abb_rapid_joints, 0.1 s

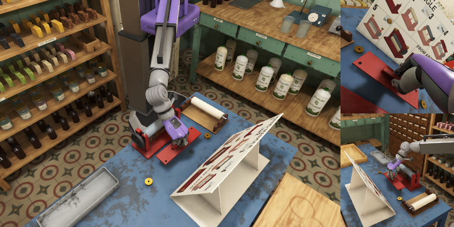R joints 63 79 229 34 -59 -64, 480 -625 74, 0 1 -100, 98 -19 0, 7, tips 16 38 121, 23 60 122, 6 59 123, -8 28 65, -17 31 57. Torso joints 693. Base. Camera 747 -1151 852, -36 60 -72, 85 53 2
MoveAbsJ [62.8,78.8,229.4,33.6,-59.0,-64.3], vmax, fine, tool0;
g_MoveTo 6.9;
Set_thumb [15.7,37.7,121.4];
Set_index [23.0,59.8,122.3];
Set_middle [6.5,59.4,122.8];
Set_ring [-7.8,28.0,64.7];
Set_little [-16.9,30.9,56.6];
Set_torso [693.4];
Set_base [0.0,0.0,0.0];

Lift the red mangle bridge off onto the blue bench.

MoveAbsJ [62.9,77.2,232.6,34.2,-57.6,-65.5], vmax, fine, tool0;
g_MoveTo 0.0;
Set_thumb [25.8,87.6,78.2];
Set_index [18.4,28.8,107.3];
Set_middle [3.5,27.9,101.6];
Set_ring [-7.9,28.1,63.3];
Set_little [-16.5,31.0,57.3];
